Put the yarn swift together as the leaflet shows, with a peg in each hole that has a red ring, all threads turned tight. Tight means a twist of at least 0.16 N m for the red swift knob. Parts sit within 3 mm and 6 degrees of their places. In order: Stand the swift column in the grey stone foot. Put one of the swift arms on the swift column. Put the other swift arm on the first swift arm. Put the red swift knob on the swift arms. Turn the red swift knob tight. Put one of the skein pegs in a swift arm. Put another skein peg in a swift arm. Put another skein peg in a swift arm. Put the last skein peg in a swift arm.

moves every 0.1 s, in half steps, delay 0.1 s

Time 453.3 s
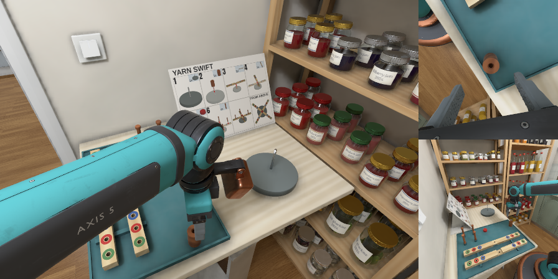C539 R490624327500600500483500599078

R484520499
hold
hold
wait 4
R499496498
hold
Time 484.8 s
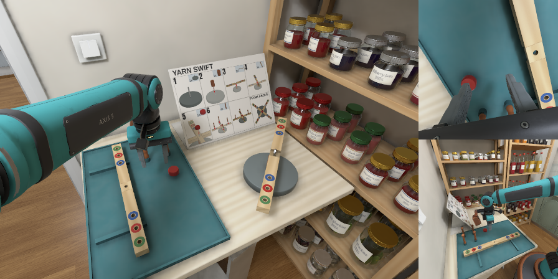C539 R453627377501600500405500469054

R393544487501482502500
R414544489501486502500
R448528492501492502500
hold
R493500497
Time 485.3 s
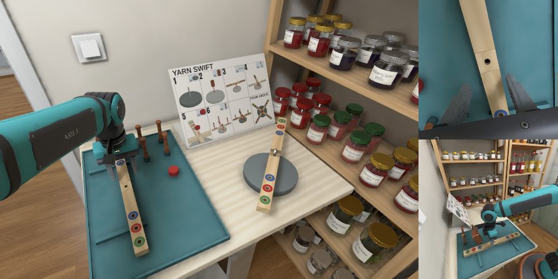C539 R434636374501600500409501458054

hold
hold
R499510498
R499522498500500500492
R499534498
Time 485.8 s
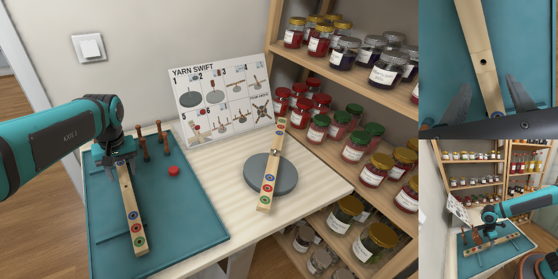C539 R434638374500600500409500458051

R499534498
R499528498
R499522498
R498514497
R498508497
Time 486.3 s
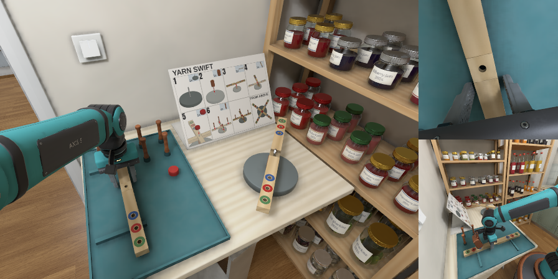C539 R434645374500600500409500458046

hold
hold
R499498498500500500460
R499498498500500500460
R499498498500500500460
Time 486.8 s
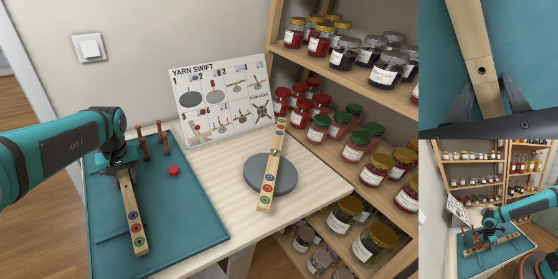C539 R434645374500600500409500458032

R499498498500500500490
R499498498500500500490
R499498498500500500490
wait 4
R502468499500496500500
R509438499500490500500
R528408502500482500500
R551402506500476500500
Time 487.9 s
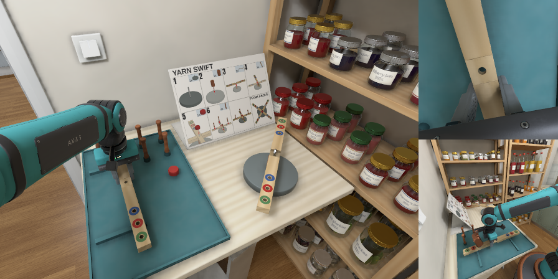C539 R436637374500600500412500453032

R576408510500470500500
R591420512499466498500
R604434512499464498500
R611444515499464498500
R616454516500462497500
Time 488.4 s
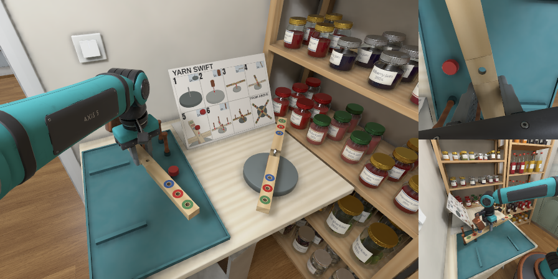C539 R456620378499600500427499431032

R616460516500462497500
R618466515500462497500
R621472515499464498500
R622478517499466498500
R623482519499468498500
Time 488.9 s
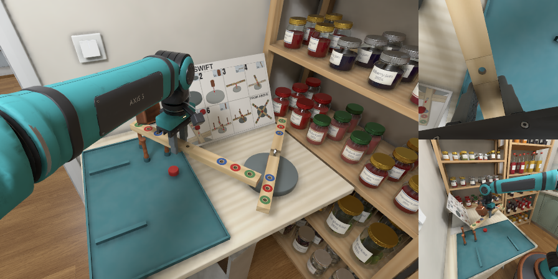C539 R483613382499600500451500413032

R622486517500472497500
R624488516500476497500
R624492516
R625496517499494498500
R625502517
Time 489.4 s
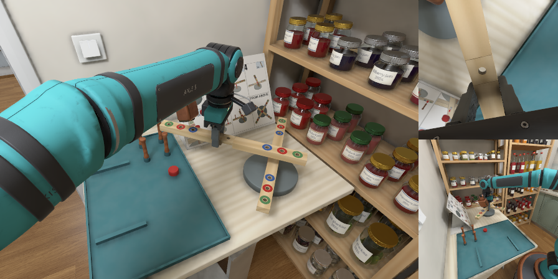C539 R512611386499600500466500406032

R624506516
R622514517
R616520516
R598532514
R575538509
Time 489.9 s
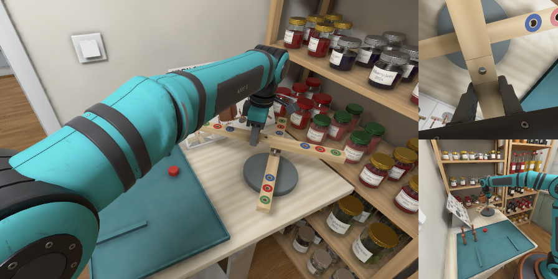C539 R539614390499600500466499406032

R539528504
R516514501
hold
hold
hold
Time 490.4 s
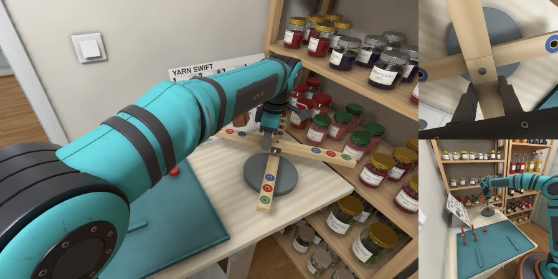C539 R544619391500600500466500406032

R499508498
R499520498
R499524498
R499518498
R499510498
R499510498
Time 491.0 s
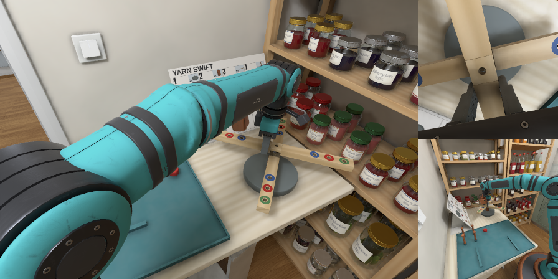C539 R544623391500600500466500406032

R499512498502500496500
R498516501504500495500
R497512502504500492500
R497510502503500493500
hold
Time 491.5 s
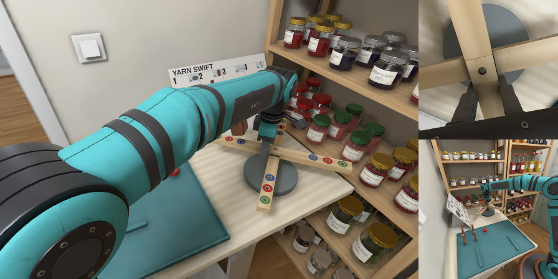C539 R544627391503600501465502406032

R497506500
R497502495
R497502492
R499502491
R500502493499500506500
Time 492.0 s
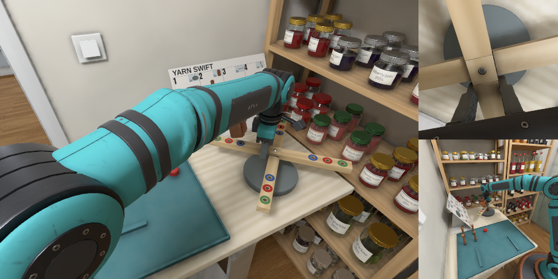C539 R544628391505600502466503406032

R502500499497500507500
R500502500497500510500
R498504501
R498508501
R497510500
